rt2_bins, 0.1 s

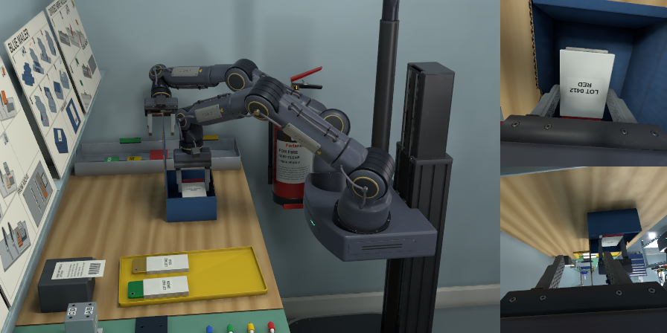R 608 -334 950, 3 77 -63, -100 3 -2, 62. L 517 -108 841, -1 1 -100, 100 -1 -1, 71. Base. Camera 585 1734 1641, -12 -92 -37, -99 13 0

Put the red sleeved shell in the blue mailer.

0 128 128 128 128 128 128 112 128 128 122 128 128 128 105 128 128 128
